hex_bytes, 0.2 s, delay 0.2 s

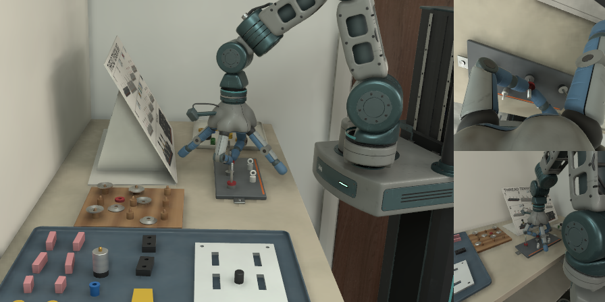R 27 476 1302, 0 100 0, 39 0 92, 10, tips 0 -15 128, 124 0 138, 0 14 128, -126 0 137. Base. Camera 504, 1 32 95, 100 -4 0

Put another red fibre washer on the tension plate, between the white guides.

801803839800800800FFF800800800800800800800800800800800800800800800
